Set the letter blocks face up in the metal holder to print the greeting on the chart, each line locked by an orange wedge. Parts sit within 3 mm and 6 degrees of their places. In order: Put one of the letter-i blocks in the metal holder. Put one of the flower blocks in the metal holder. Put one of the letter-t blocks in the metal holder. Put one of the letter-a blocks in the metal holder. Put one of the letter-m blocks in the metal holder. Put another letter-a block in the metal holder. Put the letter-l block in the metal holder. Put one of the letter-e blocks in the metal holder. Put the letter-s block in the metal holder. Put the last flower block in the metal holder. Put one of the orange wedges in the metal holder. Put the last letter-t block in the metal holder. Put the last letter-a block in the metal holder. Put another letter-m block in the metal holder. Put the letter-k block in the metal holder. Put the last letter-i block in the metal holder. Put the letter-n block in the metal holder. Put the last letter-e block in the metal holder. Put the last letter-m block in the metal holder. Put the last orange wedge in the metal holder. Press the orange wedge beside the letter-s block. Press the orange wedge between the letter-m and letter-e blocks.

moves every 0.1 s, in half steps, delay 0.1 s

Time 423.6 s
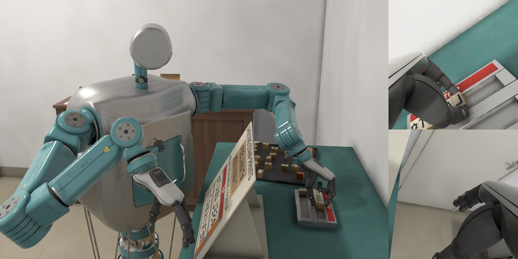C519 R489618433500600500571500429096t515488623i521606624m504606625e413608429 L598652518495598480402498518012t515472624i515435625m507456563e579591604

Lt500502500i500498500
Li500498500m500500501
L500492500t500502500i500498500m500501505
L500484502i500498500m500500506
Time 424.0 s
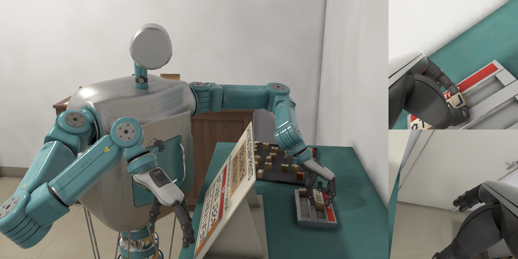C519 R489618433500600500571500429096t515488623i521606624m504606625e413608429 L598652518495598480402498518015t515474624i515433625m507456563e579591604

L501474508500502500500i500498500m499500506
L501468516500506500500
L499472532502512500500
L498482548504518500500m500500502
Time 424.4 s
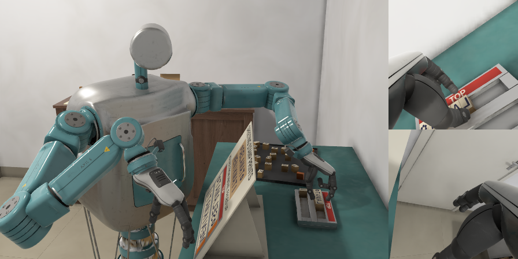C519 R489618433500600500571500429096t515488623i521606624m504606625e413608429 L598647519495598480402499520017t515476624i515431625m506456570e578589607

L499492562506524499500m500500502
L498498572506530499500m500500502
L496500592506536497500m500500502
L496500610508542497500m500500502
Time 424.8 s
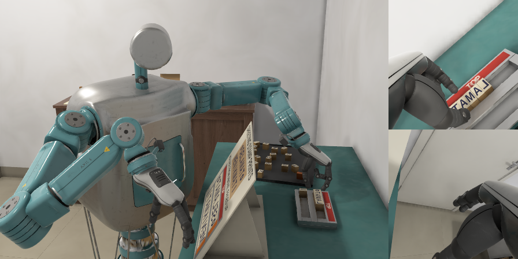C519 R489618433500600500571500429096t515488623i521606624m504606625e413608429 L598645532493599485407498536018t515476624i515430625m506456572e572587621

L496498618508546497500m500500502
L495498620508548495500
L495500620507548493500e407494580
L495500620507548493500e412498563
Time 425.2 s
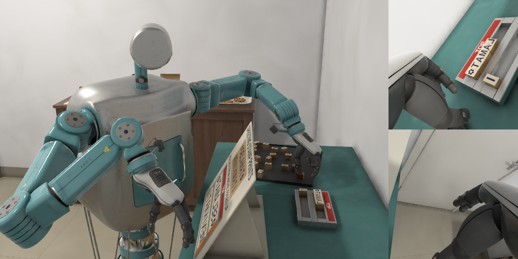C519 R489618433500600500571500429096t515488623i521606624m504606625e413608429 L597645557493599493423499564017t515476624i515430625m506457574e555585643

L496500612507546493500
L495498602505542494500
L495500582504534496500
L497504562504526496500
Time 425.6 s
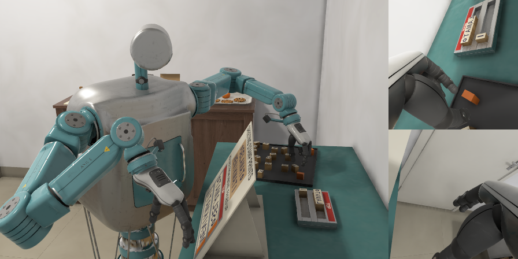C519 R489618433500600500571500429096t515488623i521606624m504606625e414609429 L596644581497600498448500585018t515476624i515430625m506457574e538584654

L498512540502516496500
L500516526502510498500
L499512514
hold
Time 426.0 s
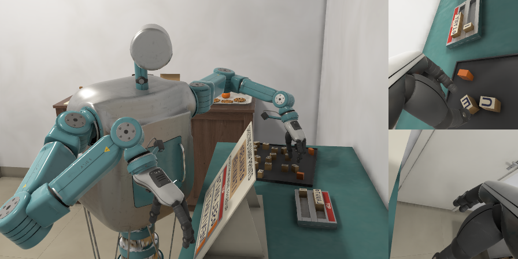C519 R489618433500600500571500429096t515488623i521606624m504606625e414609429 L596646591499600500460499591018t515476624i515430625m506457574e533585656

hold
hold
L503508492500502500500
L505516488
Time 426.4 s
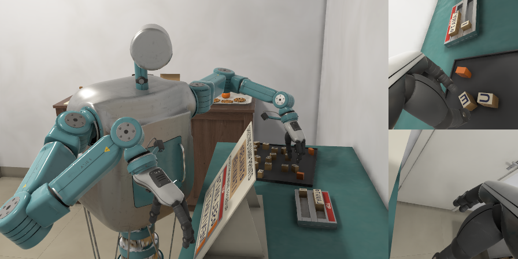C519 R489618433500600500571500429096t515488623i521606624m504606625e414609429 L596647592499600501460499592018t515476624i515430625m506457574e533585657

L505520488500502498500
L503522492
L501520494
L500518498t500499500i500501500
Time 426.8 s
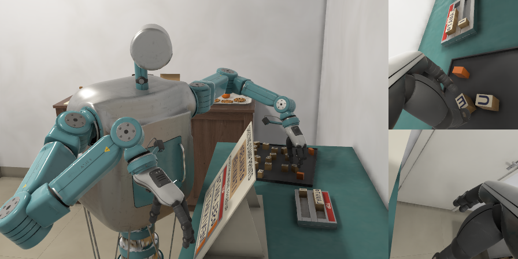C519 R489618433500600500571500429096t515488623i521606624m504606625e414609429 L596651589500600501461499592018t515476624i515430625m506457574e536585655

L502512500t500496500i500503500
hold
Li500503500
Lt500497500i500503500
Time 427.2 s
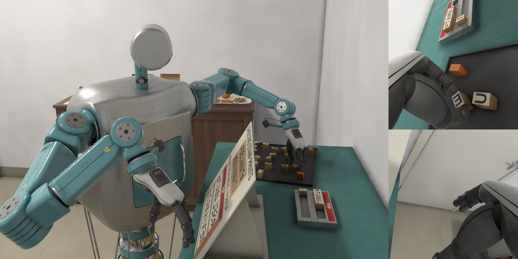C519 R489618433500600500571500429096t515488623i521606624m504606625e414609429 L597654589500600501461499592013t515473624i515432625m506457574e537585655

Li500503500
Lt500497500i500503500
Lt500501500i499500500
Lt501495499i501505499m500500499
Lt501489497i501511497m500500497
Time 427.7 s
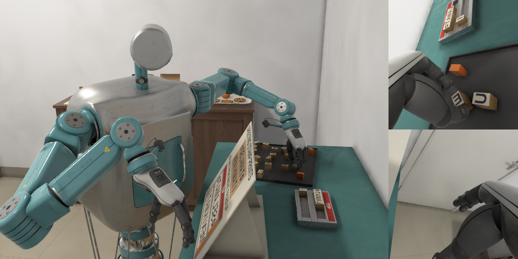C519 R489618433500600500571500429096t515488623i521606624m504606625e414609429 L597653589500600501461499592011t515471624i515434625m506457574e537585655

Lt501485496i502514496
Lm500500497
Lt501486496i502514496m500500497
Lm500500497
